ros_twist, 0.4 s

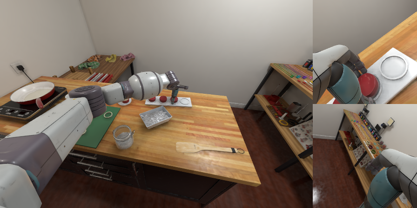R 422 -585 1307, 0 0 -100, 69 -72 0, 119, tips 21 -14 152, 30 130 154, 6 130 155. L 898 32 938, 0 0 -100, -100 7 0, 67, tips 21 -14 154, 30 -102 155, 6 -101 155. Base. Head 12 41. Camera 149 17 1524, 74 15 -66, 20 -98 0

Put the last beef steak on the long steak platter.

right_twist: {linear: {x: 0.000, y: 0.000, z: 0.000}, angular: {x: 0.00, y: 0.00, z: 0.00}}
right_gripper: {position: 0.119}
right_thumb: {thumb_x: 0.000, thumb_y: 0.000, thumb_z: 0.000}
right_index: {index_x: 0.000, index_y: 0.000, index_z: 0.000}
right_middle: {middle_x: 0.000, middle_y: 0.000, middle_z: 0.000}
left_twist: {linear: {x: -0.005, y: 0.015, z: 0.078}, angular: {x: 0.00, y: 0.00, z: 0.01}}
left_gripper: {position: 0.067}
left_thumb: {thumb_x: 0.000, thumb_y: 0.000, thumb_z: 0.000}
left_index: {index_x: 0.000, index_y: 0.000, index_z: 0.000}
left_middle: {middle_x: 0.000, middle_y: 0.000, middle_z: 0.000}
cmd_vel: {linear: {x: 0.000, y: 0.000}, angular: {z: 0.000}}
head: {pan: 0.00, tilt: 0.00}
